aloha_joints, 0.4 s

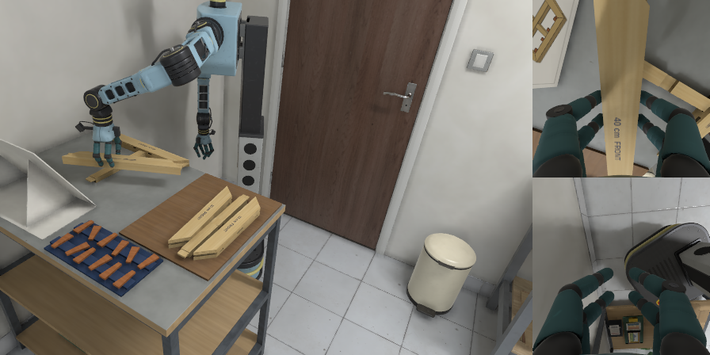R joints 22 33 -117 58 -162 20 130, 149 -280 572, 0 0 -100, -83 56 0, 20, tips 19 -18 131, 19 18 131, -19 18 131, -19 -18 131. L joints 67 89 -94 104 -97 65 -75, 367 457 947, -1 -1 -100, -3 -100 1, 38, tips 19 27 130, 19 -28 131, -19 -28 131, -19 27 130. Torso joints 829. Base. Camera -119 1603 1634, -4 -85 -53, -100 0 8
[1.176, 1.557, -1.641, 1.823, -1.694, 1.129, -1.307, 0.34, 0.019, 0.027, 0.130, 0.019, -0.028, 0.131, -0.019, -0.028, 0.131, -0.019, 0.027, 0.130, 0.387, 0.571, -2.048, 1.013, -2.828, 0.356, 2.270, 0.18, 0.019, -0.018, 0.131, 0.019, 0.018, 0.131, -0.019, 0.018, 0.131, -0.019, -0.018, 0.131, 0.829, 0.000, 0.000, 0.000]

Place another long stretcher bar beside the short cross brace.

[1.248, 1.210, -1.673, 1.350, -1.588, 1.152, -1.804, 0.21, 0.019, 0.008, 0.124, 0.019, 0.004, 0.118, -0.019, 0.004, 0.118, -0.019, -0.003, 0.118, 0.379, 0.555, -2.049, 0.983, -2.824, 0.342, 2.269, 0.18, 0.019, -0.018, 0.131, 0.019, 0.018, 0.132, -0.019, 0.018, 0.132, -0.019, -0.018, 0.132, 0.832, 0.000, 0.000, 0.000]
